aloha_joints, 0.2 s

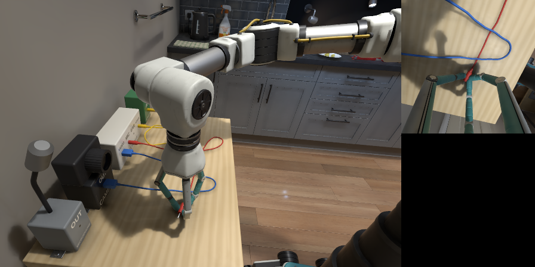R joints 81 16 -88 78 -100 87 71, 540 44 12, 0 -1 -100, -99 15 0, 6, tips 0 -13 199, 5 6 197, -5 6 198. Torso joints 364. Camera 481 338 445, 9 -81 -58, -99 -15 6
[1.409, 0.285, -1.535, 1.362, -1.753, 1.525, 1.232, 0.03, 0.000, -0.013, 0.199, 0.005, 0.006, 0.197, -0.005, 0.006, 0.198, 0.364]

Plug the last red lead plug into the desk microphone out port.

[1.410, 0.247, -1.534, 1.324, -1.755, 1.523, 1.233, 0.00, 0.000, 0.001, 0.195, -0.005, -0.003, 0.192, 0.006, -0.003, 0.192, 0.364]
